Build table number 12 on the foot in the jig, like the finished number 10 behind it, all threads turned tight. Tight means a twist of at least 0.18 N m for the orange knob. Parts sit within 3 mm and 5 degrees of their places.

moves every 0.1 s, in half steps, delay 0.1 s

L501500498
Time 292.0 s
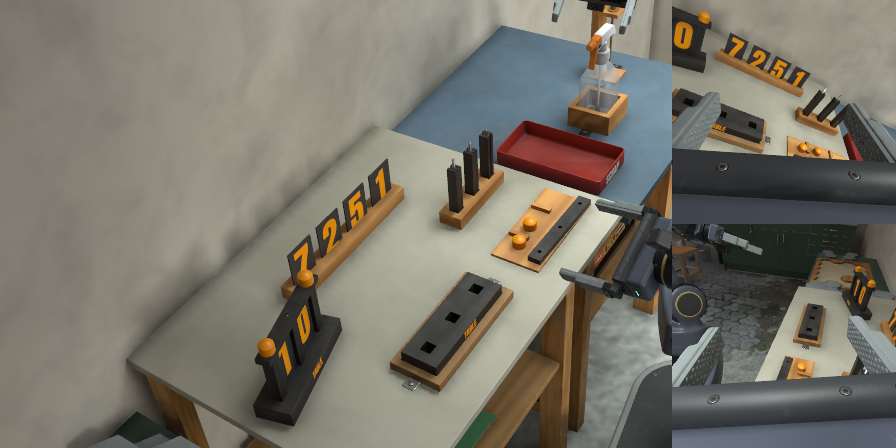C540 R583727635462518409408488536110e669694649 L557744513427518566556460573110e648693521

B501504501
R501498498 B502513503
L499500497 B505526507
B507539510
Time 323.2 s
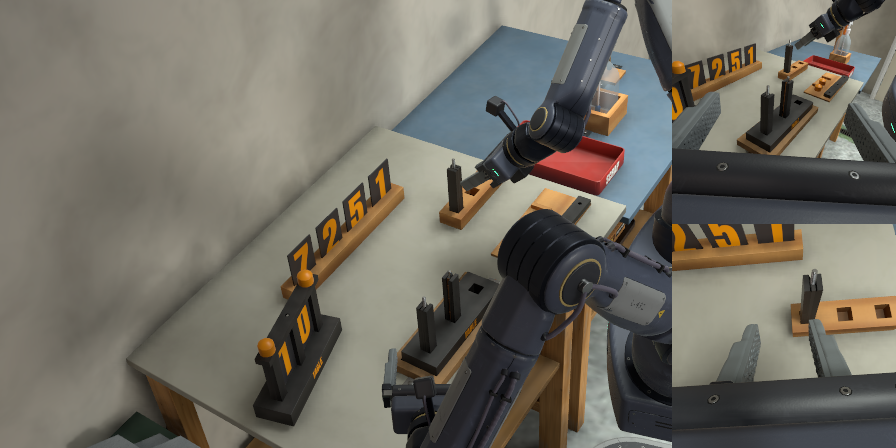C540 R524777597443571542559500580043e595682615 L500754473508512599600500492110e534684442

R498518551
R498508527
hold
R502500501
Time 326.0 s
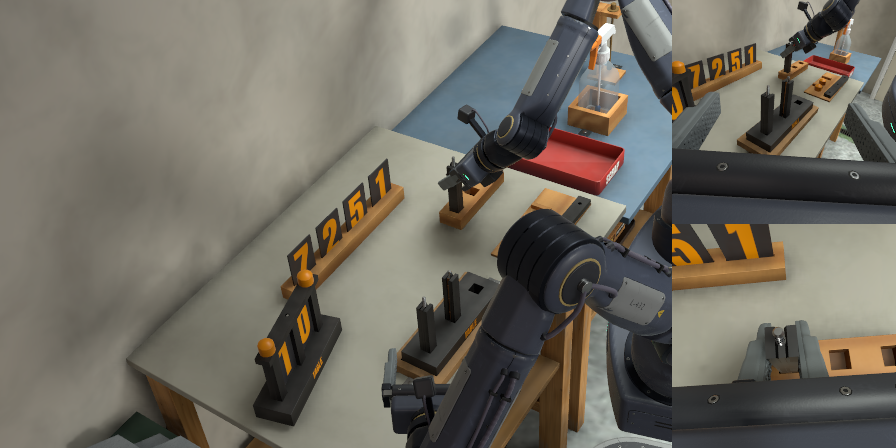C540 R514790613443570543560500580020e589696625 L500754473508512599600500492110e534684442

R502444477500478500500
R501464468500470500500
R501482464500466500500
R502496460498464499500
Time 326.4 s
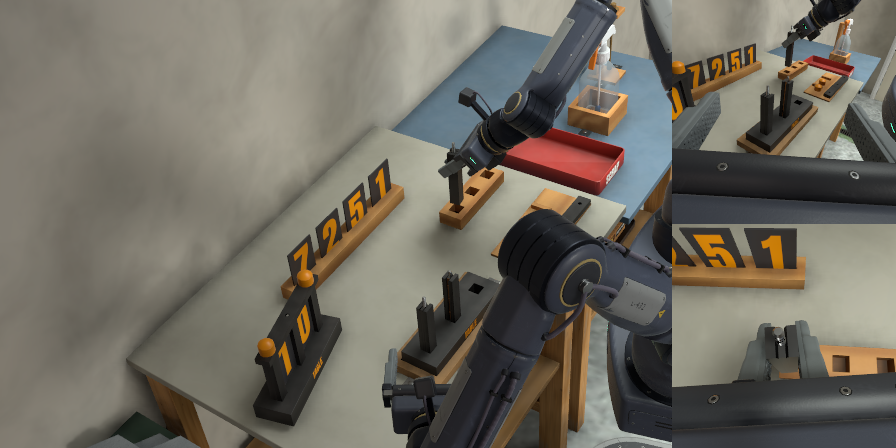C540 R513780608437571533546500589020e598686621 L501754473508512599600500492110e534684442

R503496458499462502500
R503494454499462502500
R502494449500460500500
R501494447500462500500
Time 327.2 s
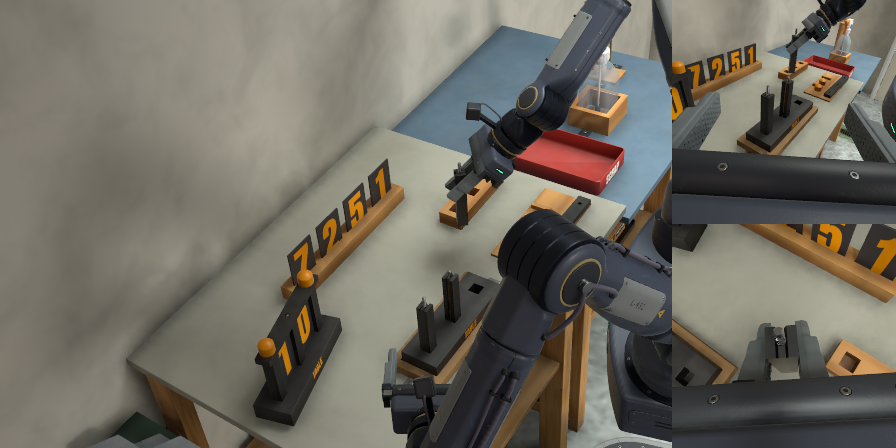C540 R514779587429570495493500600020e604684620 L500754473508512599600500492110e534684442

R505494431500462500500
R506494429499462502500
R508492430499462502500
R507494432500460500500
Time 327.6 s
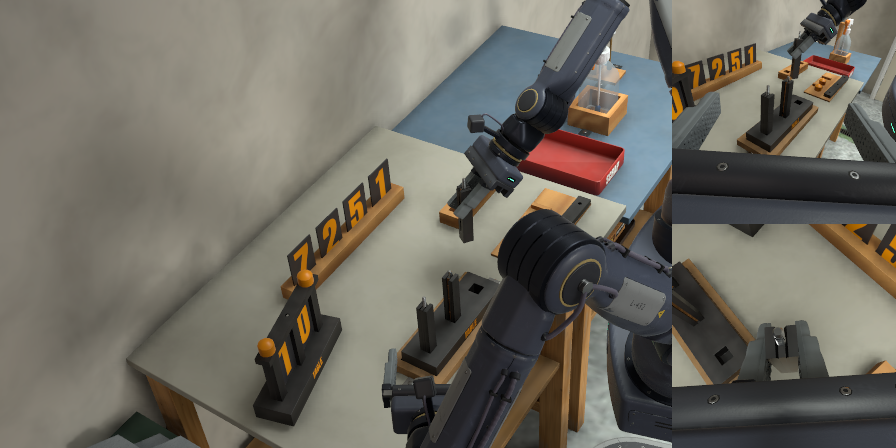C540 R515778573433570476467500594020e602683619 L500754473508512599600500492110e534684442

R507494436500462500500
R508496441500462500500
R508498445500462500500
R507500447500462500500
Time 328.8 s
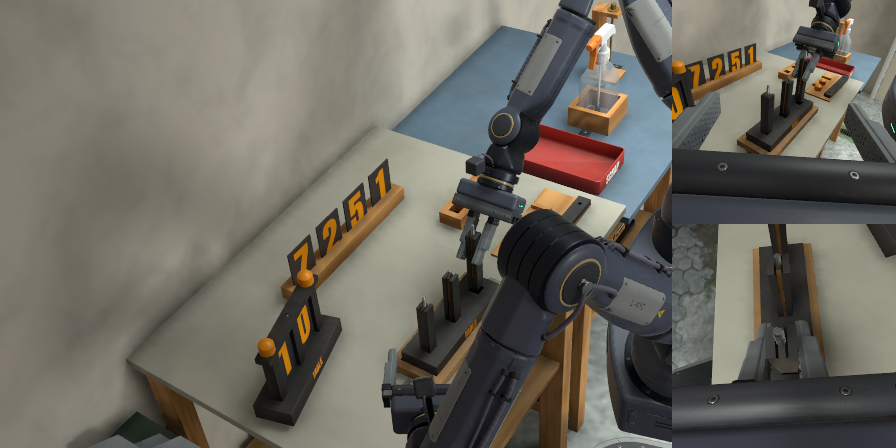C540 R518784548458571443420500560020e586686613 L500754473508512599600500492110e534684442

hold
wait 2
R502500501
R502502501
R502506501
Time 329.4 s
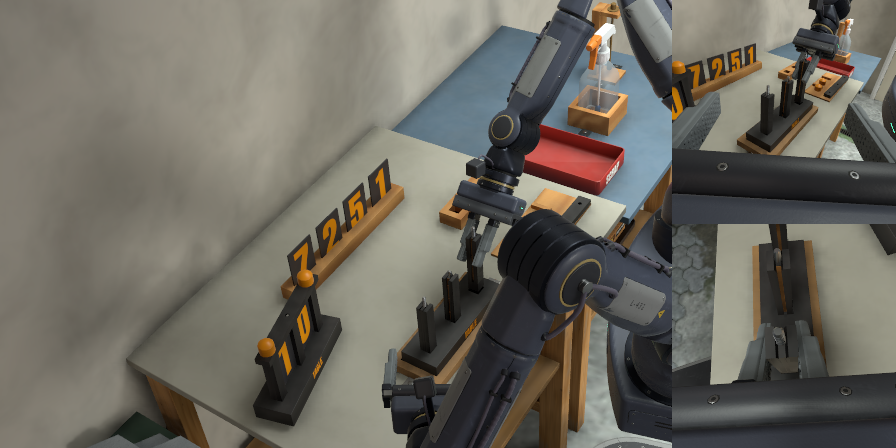C540 R518785548458571443420500559020e586687614 L500754473508512599600500492110e534684442

R501508503499500502500
R502510501
R502510501
R502512501
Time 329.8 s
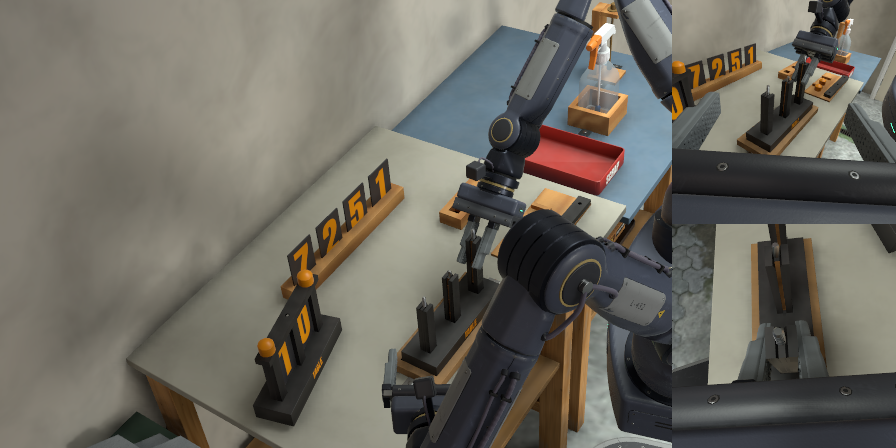C540 R518787548458570443420500559020e585689616 L500754473508512599600500492110e534684442

R502510501
R502510501
R502510501
R502512501
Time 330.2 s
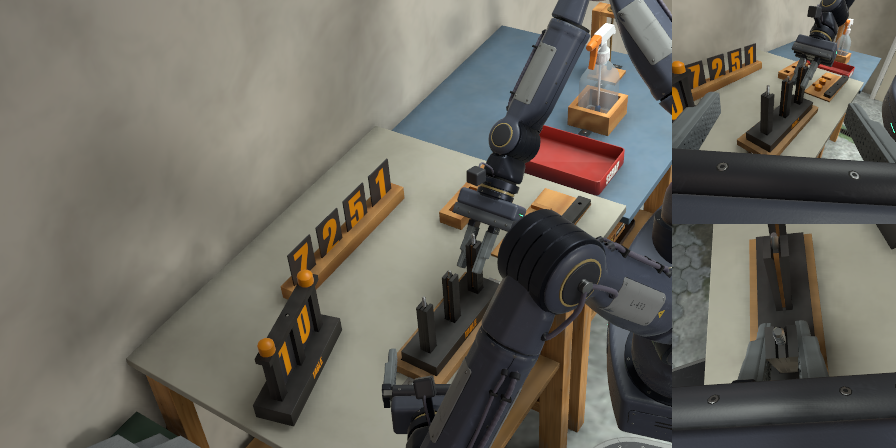C540 R518789548458570443420500559020e583691617 L500754473508512599600500492110e534684442

R502510501
R502506501
hold
hold
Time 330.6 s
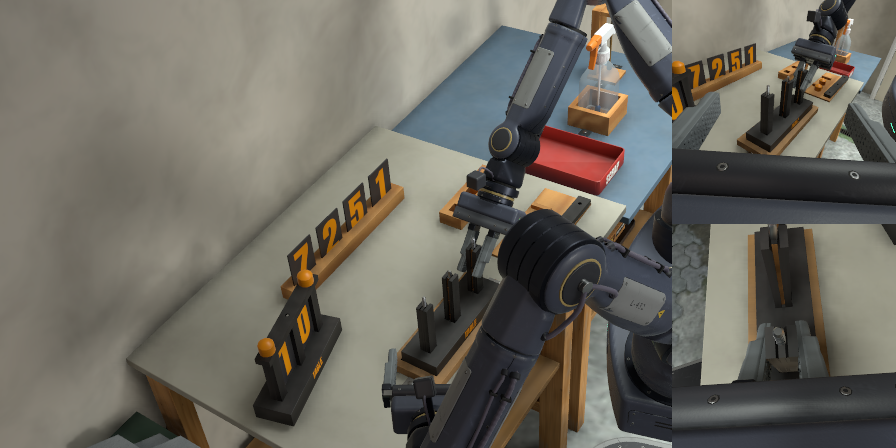C540 R518791548458570443420500559020e582693618 L500754473508512599600500492110e534684442

R503500499500500500523
hold
hold
hold
R504498501
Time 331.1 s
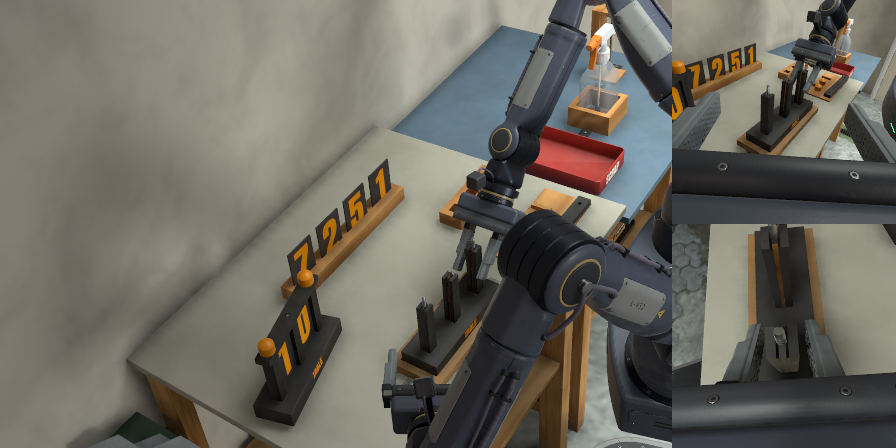C540 R518791548458571443420500559042e582693618 L500754473508512599600500492110e534684442

hold
R507488509
R517472522
R529456537
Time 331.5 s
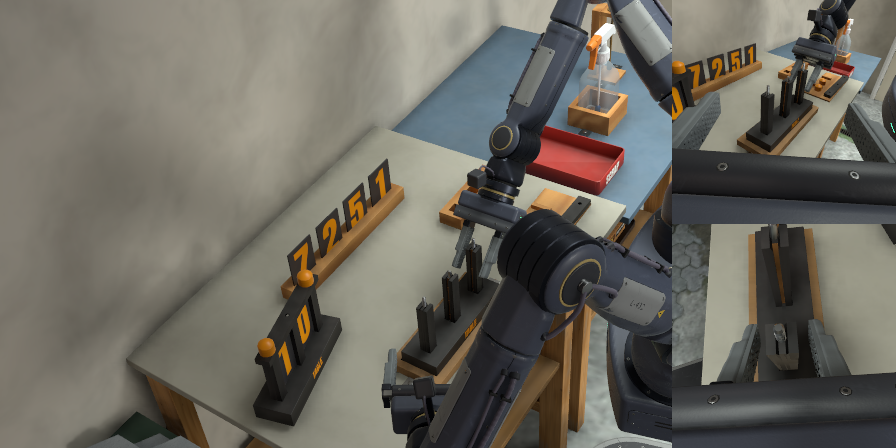C540 R518790549458570443420500559043e583693618 L500754473508512599600500492110e534684442

R533444547
R524444565503500499486
R503458582506500496500
R481474593509500493500
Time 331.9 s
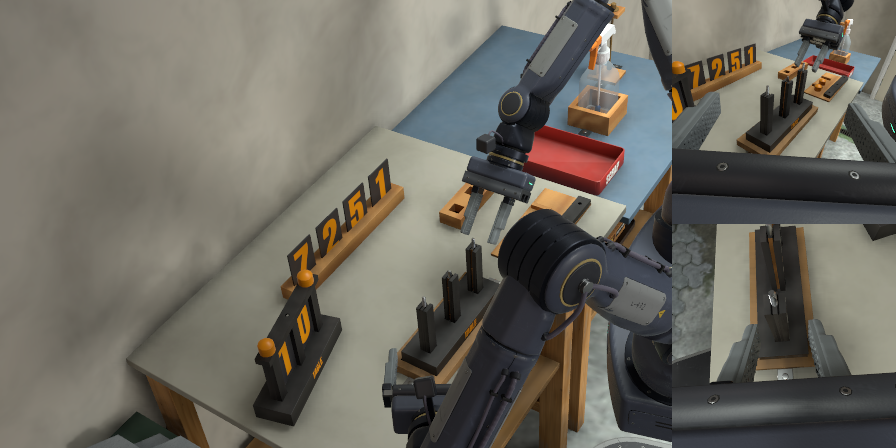C540 R523779560458571444420500559043e596682615 L501754473508512599600500492110e534684442

R465484598510500491500
R455490601510500491500
R451492599509500493500
R448492596508500495500
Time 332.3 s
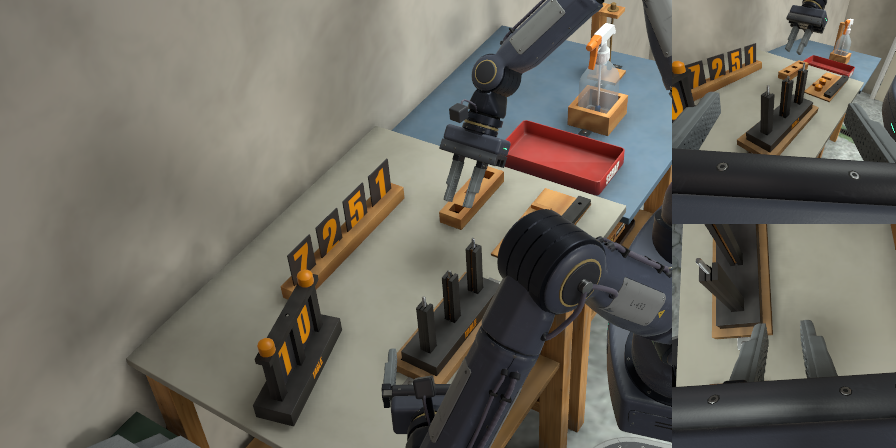C540 R515776580463577449420501559029e597679611 L500754473508512599600500492110e534684442

R447492593506500496500
R444492594506500496500
R446494597506500496500
R447498593508500497500
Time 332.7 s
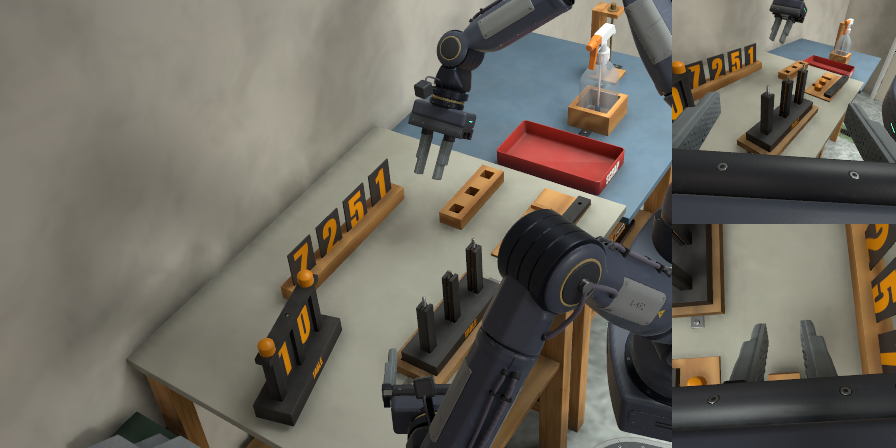C540 R503775600466581452419501559029e589684613 L500754473508512599600500492110e534684442

R449502594
R447504593505502498500
R452506591505502498500
R457506578505500498500
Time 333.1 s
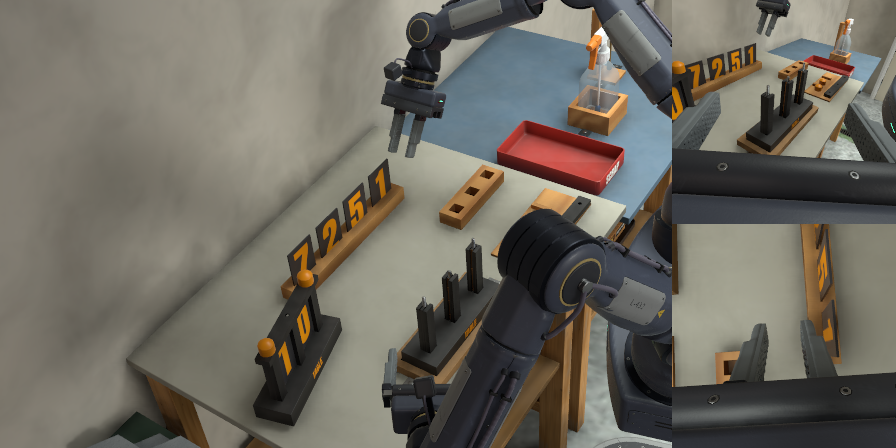C540 R492776619468583455420501559029e579694617 L500754473508512599600500492110e534684442

R467506562
R481504538
R493500519
hold
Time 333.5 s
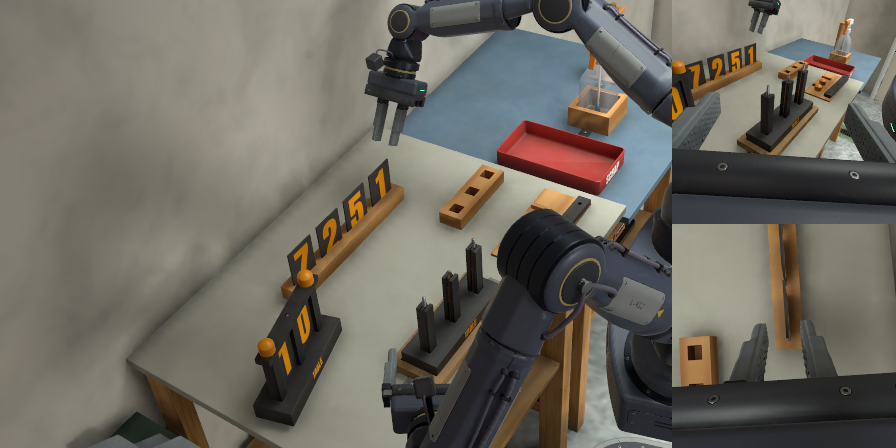C540 R486777630469584457419501559029e571706619 L500754473508512599600500492110e534684442

R503498499
hold
R498510495
R489530483502500501500
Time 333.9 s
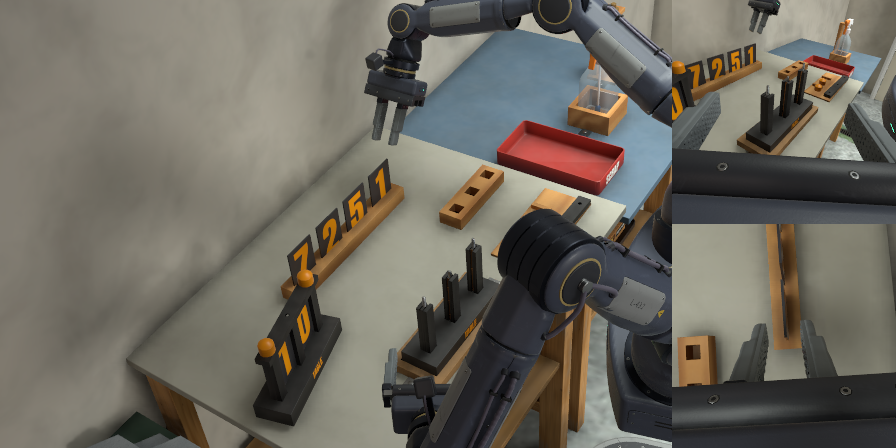C540 R486777630468584457420500559029e571706619 L500754473508512599600500492110e534684442

R484546475
R483552472
R484548475500502500500
R485542477e485524501
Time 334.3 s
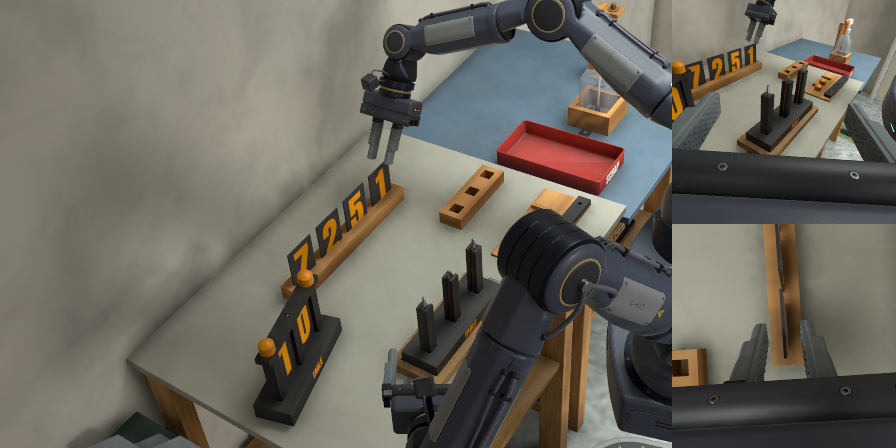C540 R482787625469585457419500559029e568709618 L500754473508512599600500492110e534684442

R489530483e489520502
hold
hold
hold
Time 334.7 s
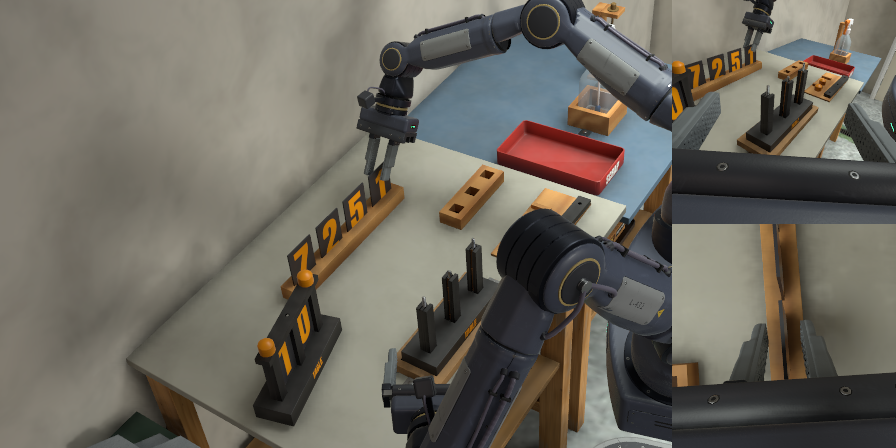C540 R480792622468585458420500560029e565712618 L500754473508512599600500492110e534684442

R502498501500500500472
hold
hold
hold
hold
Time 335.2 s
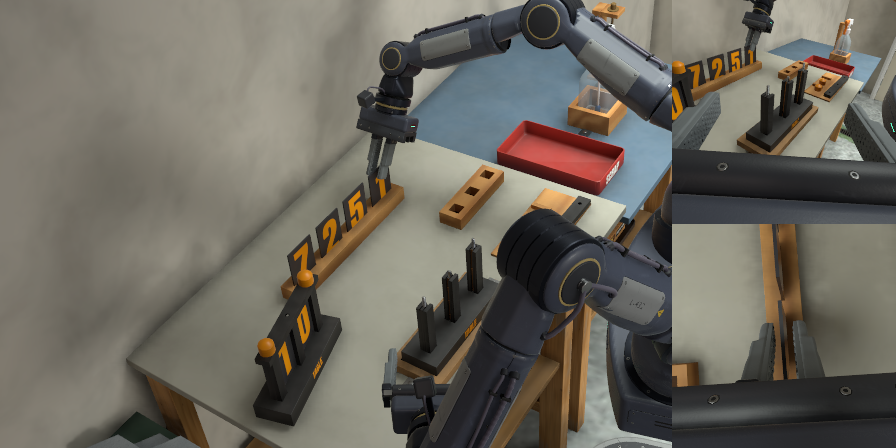C540 R480792623468585458420500560009e565712618 L500754473508512599600500492110e534684442

hold
hold
hold
R503472499
R503446497
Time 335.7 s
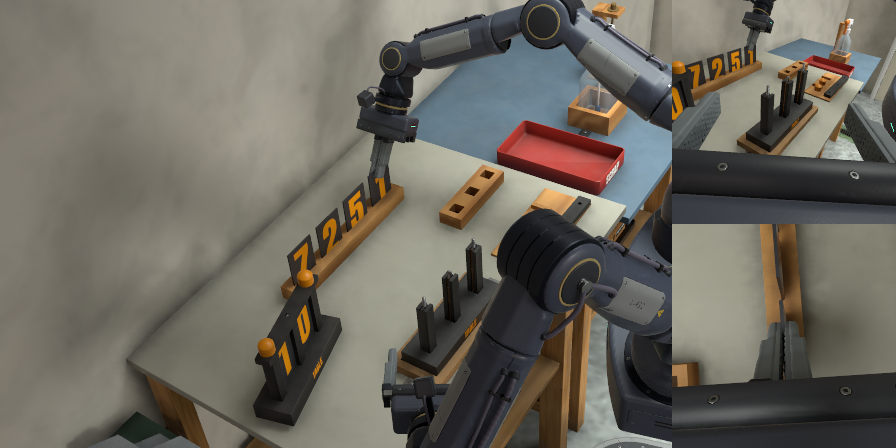C540 R480792622468585458420500560002e565712618 L500754473508512599600500492110e534684442

R510424480
R518422460
R526428433
R532442416
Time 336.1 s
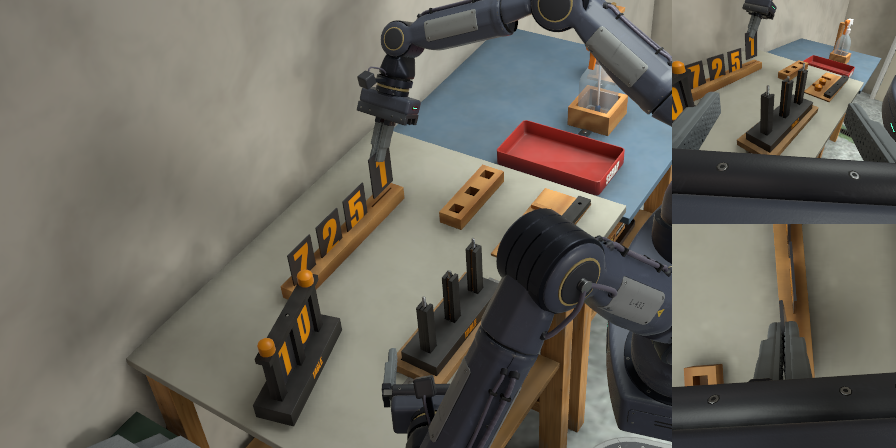C540 R482777617468585458420500560002e569703615 L500754473508512599600500492110e534684442

R534450406
R533454403
R529456397500498500500
R523460395
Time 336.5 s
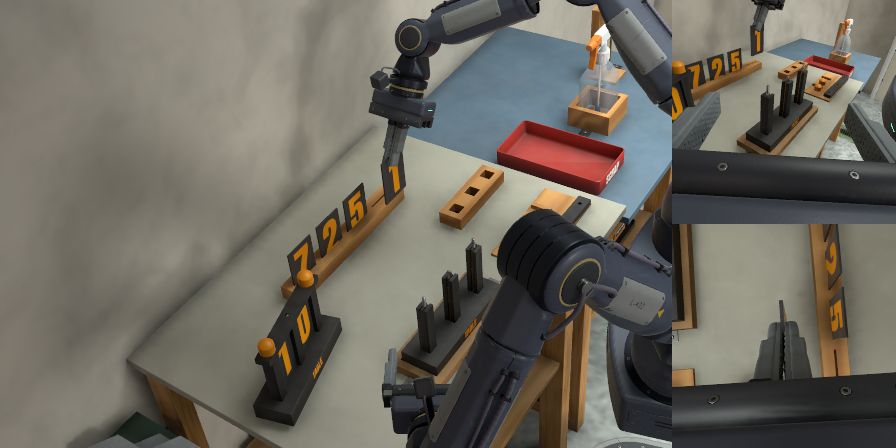C540 R489767598468585458420500560002e577688608 L500754473508512599600500492110e534684442

R519462394
R517466395
R517468395
R516468397
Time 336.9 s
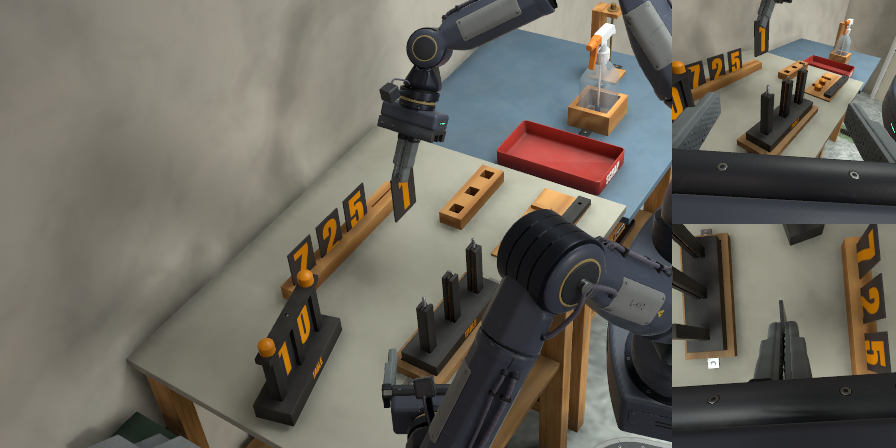C540 R492760576468585458420499560002e582679600 L500754473508512599600500492110e534684442

R516468392
R517470393
R521474395e507484464
R522474393
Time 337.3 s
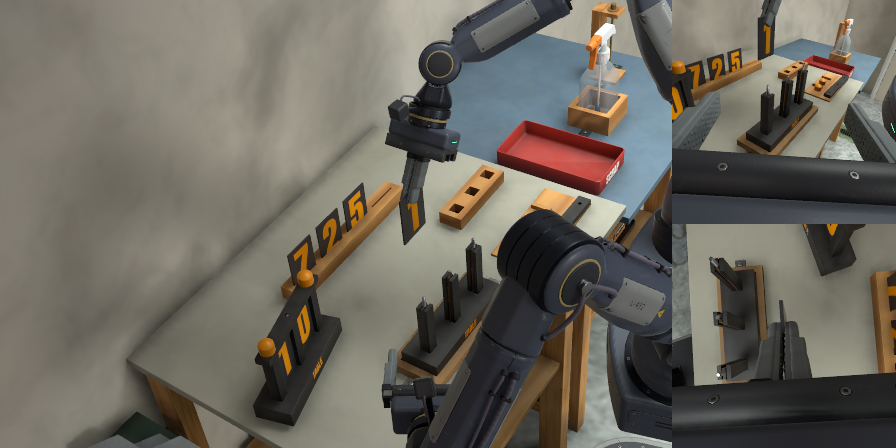C540 R496754554468585458420500559002e585673591 L500754473508512599600500492110e534684442

R525480396
R528484395
R524500415
R520514437
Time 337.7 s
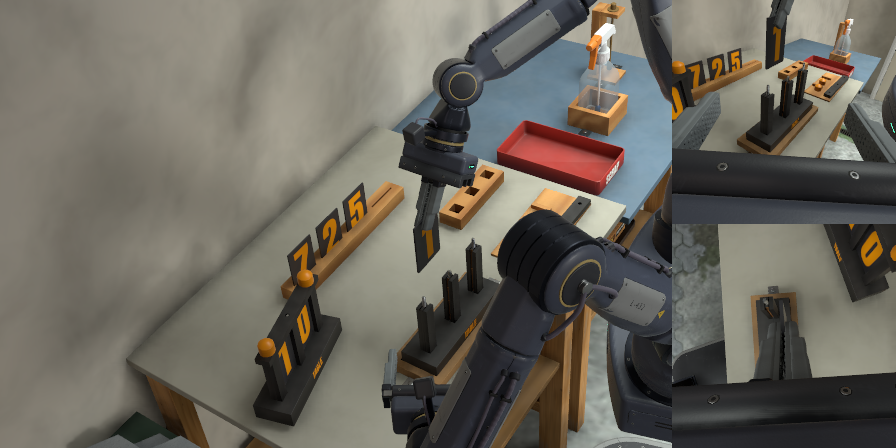C540 R501750532468585458420500559002e587670583 L500754473508512599600500492110e534684442

R510528468
R505534491
R502530501
R504520501
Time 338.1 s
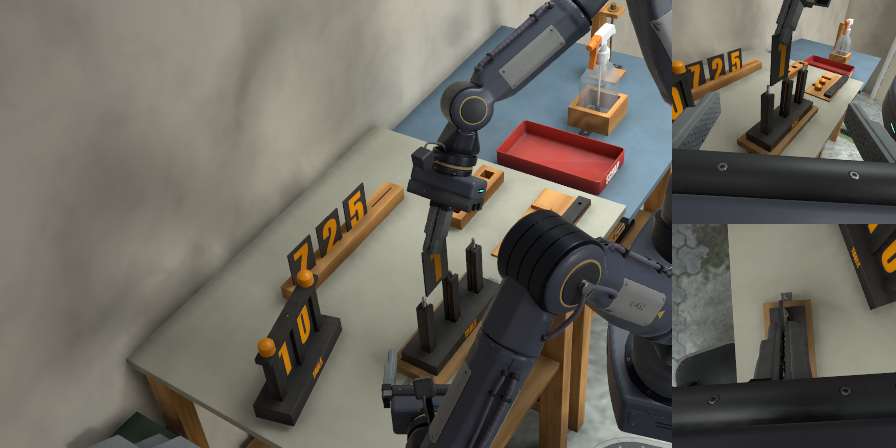C540 R502756526468585458420500559002e585670579 L500754473508512599600500492110e534684442

R504508501
hold
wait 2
R501500503
R501504503
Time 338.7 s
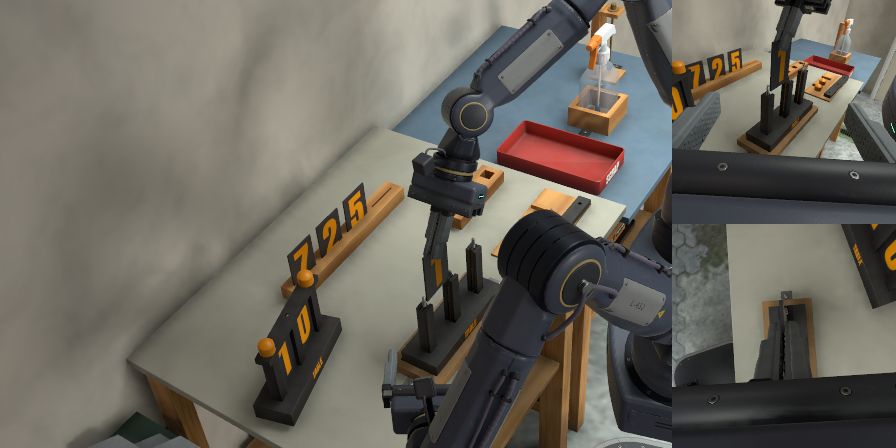C540 R502758526468585458420500559002e584671579 L500754473508512599600500492110e534684442

R501508503
R502510501
R502510501
R504508501
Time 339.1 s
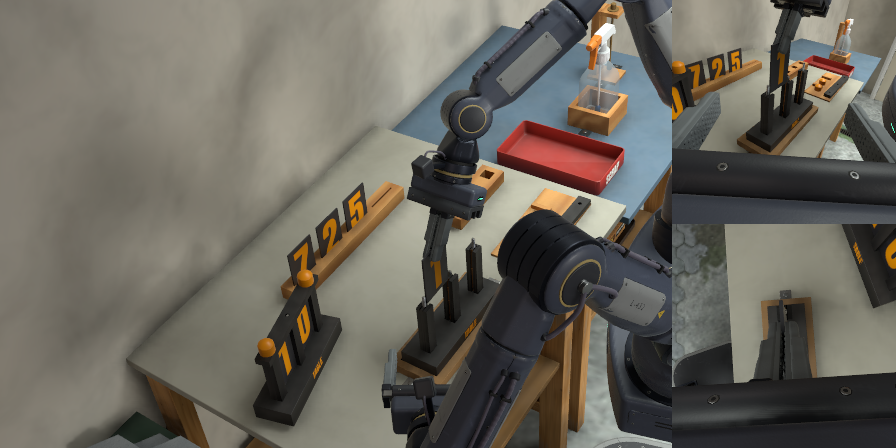C540 R502760526468585458420500559002e583671579 L500754473508512599600500492110e534684442

R504506501
hold
hold
R504500501
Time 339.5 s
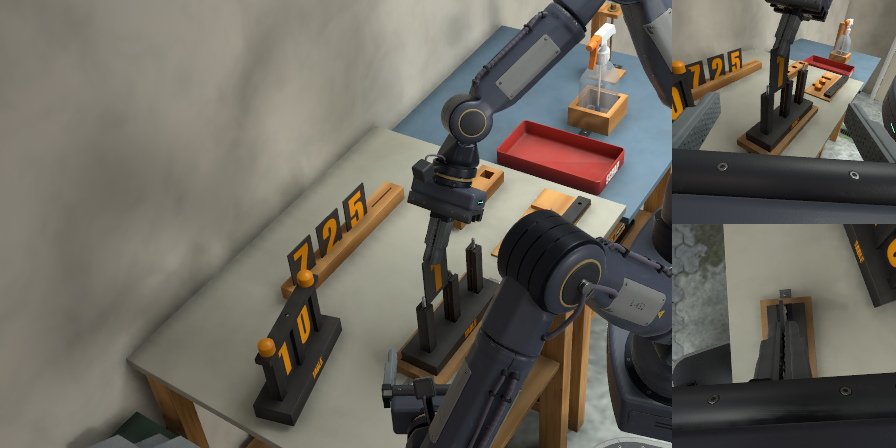C540 R502762526468585458420500559002e582672579 L500754473508512599600500492110e534684442

R504516501
R504536501498500499500
R502550501
R502552501
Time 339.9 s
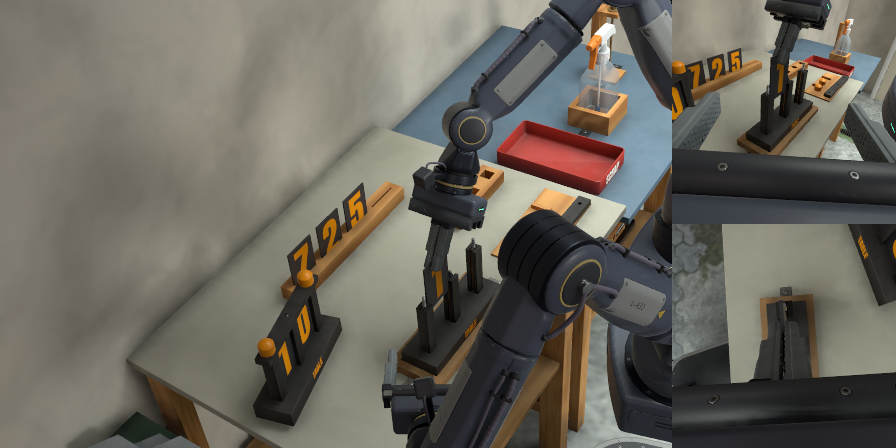C540 R502767526469585457420501559002e580673579 L500754473508512599600500492110e534684442

R504552500
R504552501
R504550501
R504546501
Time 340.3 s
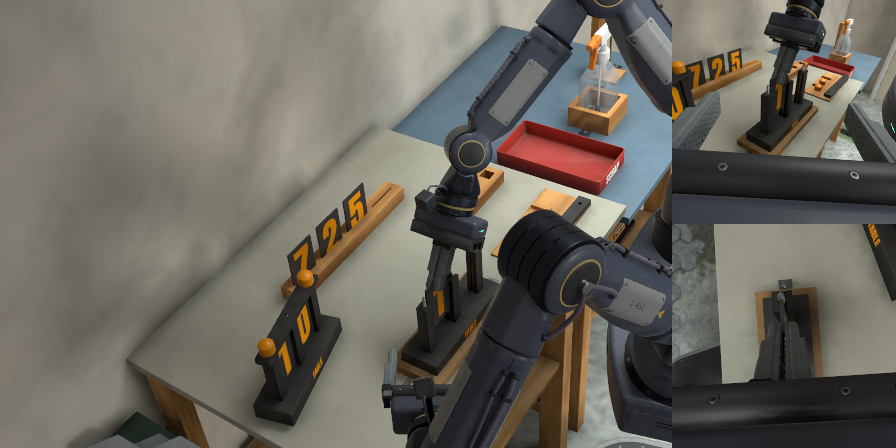C540 R502778526469585457420501559002e574677580 L500754473508512599600500492110e534684442

R504534501
R504522501
hold
hold
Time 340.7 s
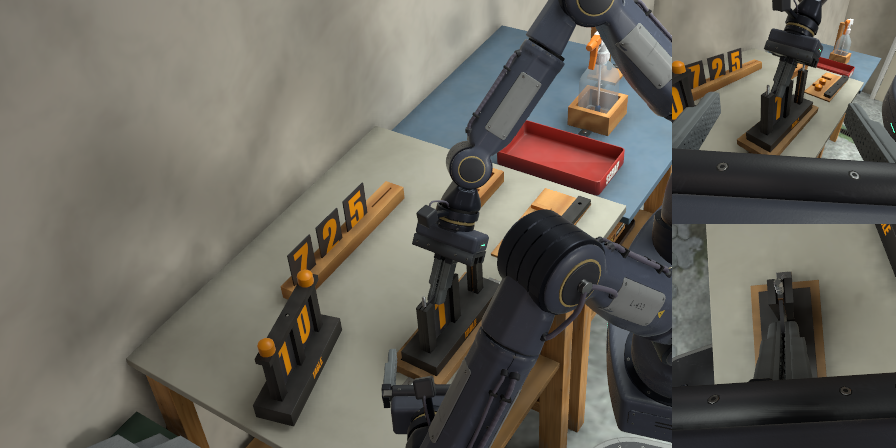C540 R502784526469585457420500559002e570680580 L500754473508512599600500492110e534684442

R502500501
hold
R502500501500500500518
hold
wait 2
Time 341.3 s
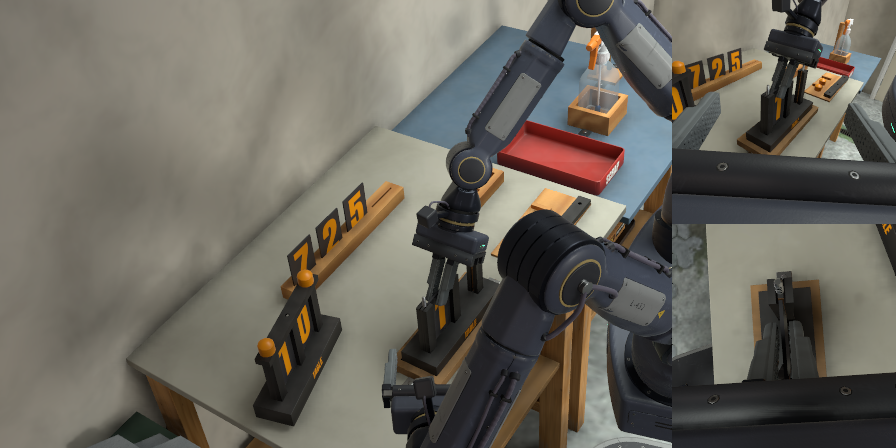C540 R502785526469585457420501559016e570681580 L500754473508512599600500492110e534684442

R504494501
R511476511
R516456525e534480524
R508446546
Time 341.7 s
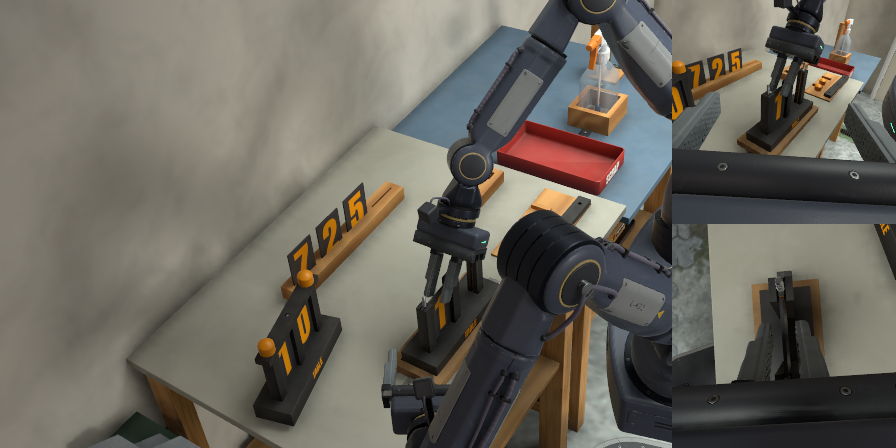C540 R503782527469585457420500559020e571680580 L500754473508512599600500492110e534684442

R492448565498500499508
R465464579
R446484584
R437496587
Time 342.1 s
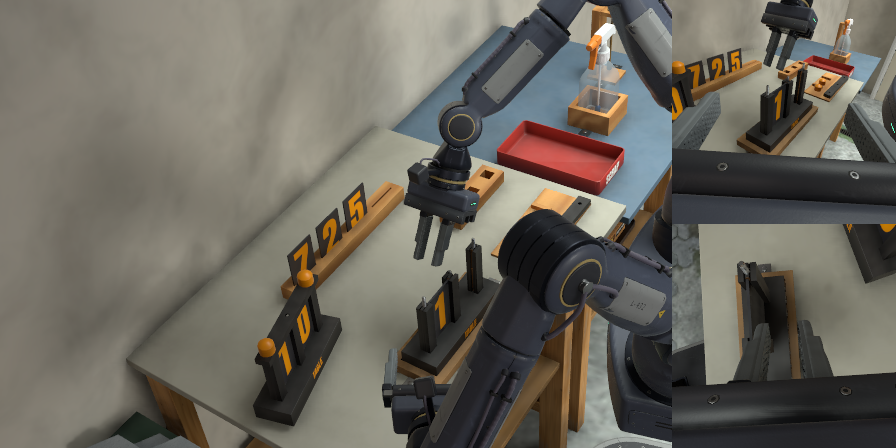C540 R499773541469584456420501559028e577677588 L500754473508512599600500492110e534684442

R435500591
R438502590
R440504590
R439506592
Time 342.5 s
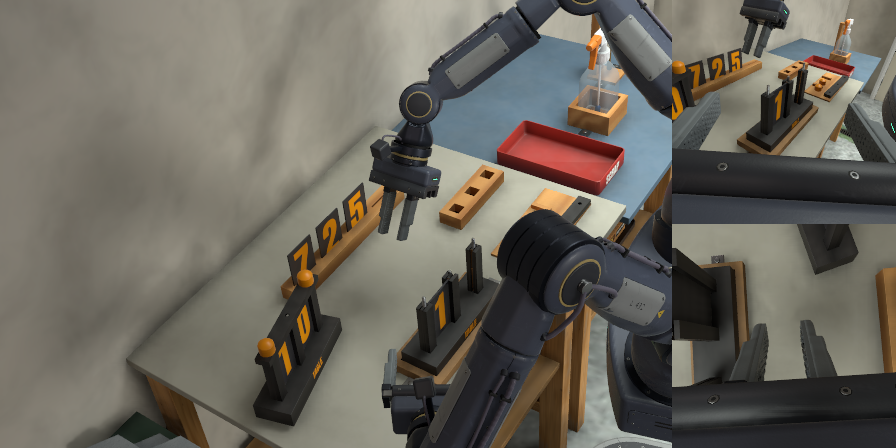C540 R485773559469585456419501559028e572684595 L500754473508512599600500492110e534684442

R441508593
R443508592502502501500
R442508596
R443508592
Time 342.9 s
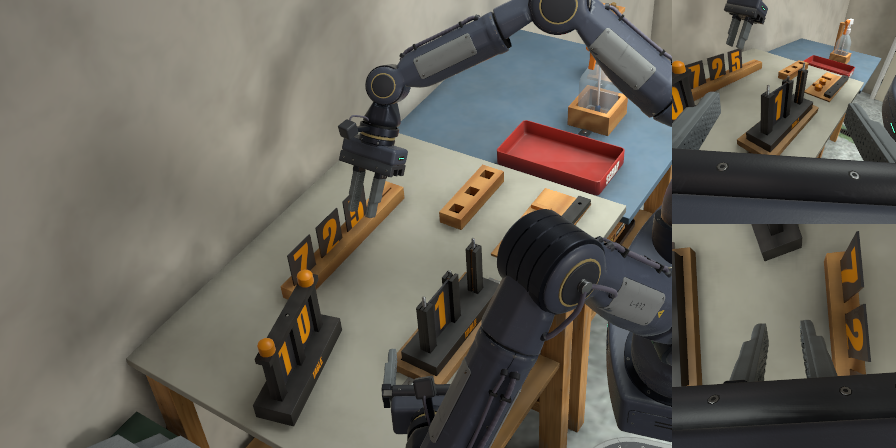C540 R472775578469585457420501560028e564695600 L500754473508512599600500492110e534684442

R450508586
R461506569
R472502549
R486500527
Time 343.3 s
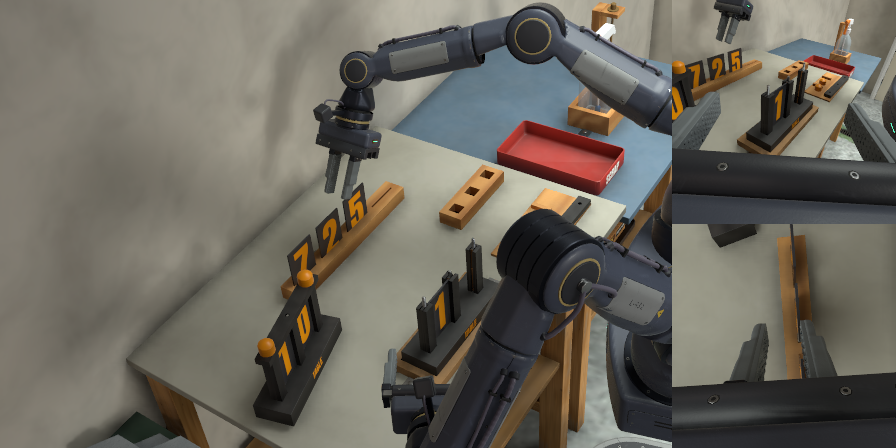C540 R462777594469585457420501560028e556709603 L500754473508512599600500492110e534684442

R496498509
hold
hold
R495520490499500502500
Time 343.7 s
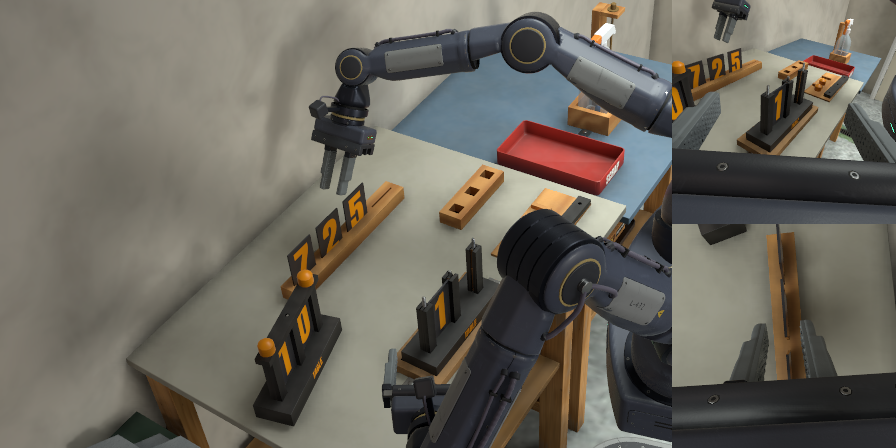C540 R460777596469585457420501560028e554713603 L500754473508512599600500492110e534684442

R487540478
R483552472
R482550474501500503500
R485548477
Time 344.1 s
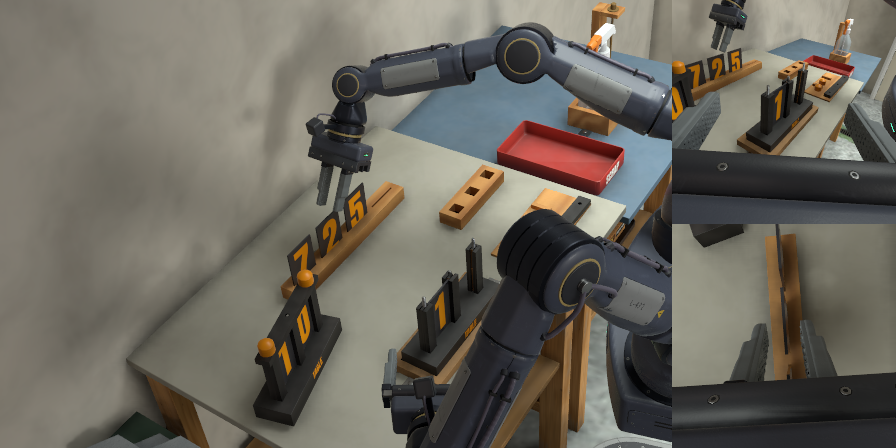C540 R457785592469585457420501560028e551717601 L500754473508512599600500492110e534684442

R488538480
R494520489
R500506496
hold
